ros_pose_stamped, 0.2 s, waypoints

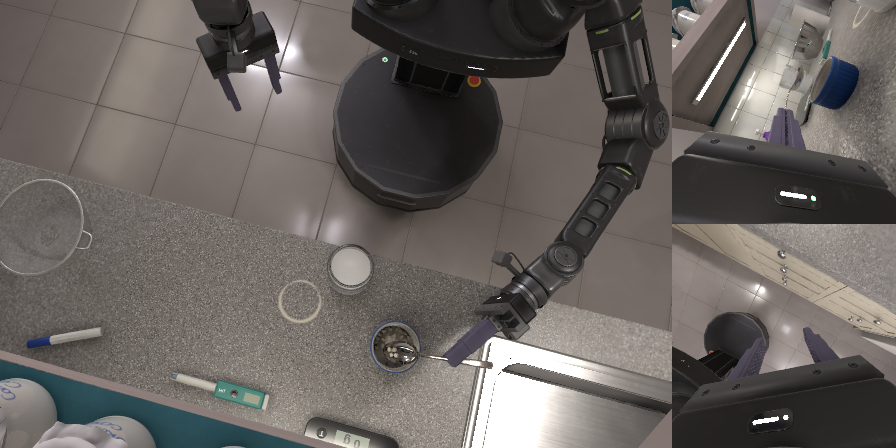R 432 -329 159, 14 11 -98, 65 -76 0, 66. L 779 113 88, 80 -60 9, 1 -13 -99, 2. Camera 799 -90 968, -21 -5 -98, -25 97 0
right_pose: {position: {x: 0.4321, y: -0.3290, z: 0.1592}, orientation: {x: -0.935, y: -0.343, z: -0.083, w: 0.029}}
right_gripper: {position: 0.0658}
left_pose: {position: {x: 0.7791, y: 0.1129, z: 0.0882}, orientation: {x: -0.332, y: 0.589, z: -0.676, w: 0.295}}
left_gripper: {position: 0.0016}

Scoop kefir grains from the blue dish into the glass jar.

right_pose: {position: {x: 0.4321, y: -0.3294, z: 0.1588}, orientation: {x: -0.935, y: -0.343, z: -0.084, w: 0.029}}
left_pose: {position: {x: 0.7777, y: 0.1129, z: 0.0935}, orientation: {x: -0.335, y: 0.577, z: -0.685, w: 0.291}}
left_gripper: {position: 0.0000}
